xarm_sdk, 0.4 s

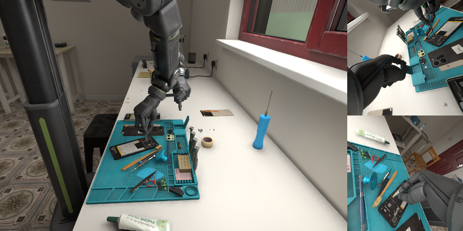R 260 -293 833, -2 3 -100, -89 -46 0, 1, tips 14 32 104, 20 44 105, 4 47 105, -8 35 51, -18 34 46. L 421 -119 842, -6 0 -100, -13 99 1, 0, tips 28 -65 79, 24 -89 104, 5 -33 54, -8 -32 49, -18 -31 46. Base. Camera 189 -866 1180, 24 86 -45, 96 -26 2
right.set_servo_cartesian([259.6, -292.8, 832.8, 179.9, 2.0, -62.5])
right.set_gripper_position(7)
right.move_thumb(14.0, 32.3, 104.3)
right.move_index(19.5, 44.1, 105.1)
right.move_middle(4.5, 47.2, 105.1)
right.move_ring(-8.5, 35.1, 50.9)
right.move_little(-18.3, 33.7, 46.0)
left.set_servo_cartesian([421.0, -119.2, 842.0, 179.4, -3.2, -172.7])
left.set_gripper_position(0)
left.move_thumb(27.7, -65.2, 79.1)
left.move_index(23.6, -89.1, 104.2)
left.move_middle(4.6, -33.4, 53.7)
left.move_ring(-7.9, -31.7, 49.4)
left.move_little(-18.2, -31.3, 46.2)
base.move(0.0, 0.0, 0.0)

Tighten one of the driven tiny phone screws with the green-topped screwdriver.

right.set_servo_cartesian([259.5, -292.7, 832.1, 179.6, 1.7, -51.1])
right.set_gripper_position(0)
right.move_thumb(14.6, 36.2, 103.2)
right.move_index(19.0, 42.8, 104.6)
right.move_middle(5.4, 43.7, 103.2)
right.move_ring(-8.6, 35.1, 50.5)
right.move_little(-17.4, 33.7, 45.2)
left.set_servo_cartesian([420.9, -119.4, 842.1, 179.5, -3.2, -172.7])
left.move_thumb(27.7, -65.3, 78.9)
left.move_index(24.0, -92.3, 102.3)
left.move_middle(4.6, -33.4, 53.6)
left.move_ring(-7.9, -31.8, 49.3)
left.move_little(-18.1, -31.3, 46.1)
